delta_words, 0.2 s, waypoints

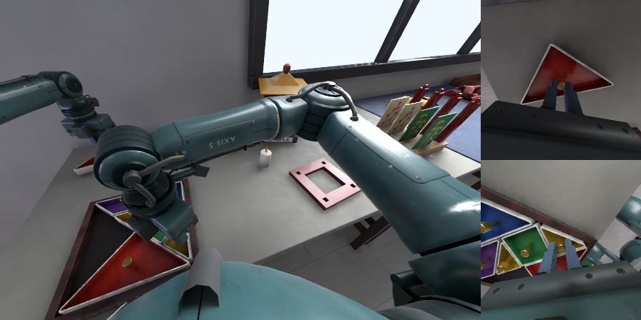R -129 333 142, 1 100 -1, 85 -1 -53, 17. L -447 337 425, 1 100 1, 100 -1 4, 15. Base. Head -10 42. Camera 1185, 0 67 74, 100 0 0

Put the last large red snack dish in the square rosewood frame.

R up 11 tipaway 0 open 21 L right 21 up 68 near 43 cw 15 close 14 B500500500 E503498
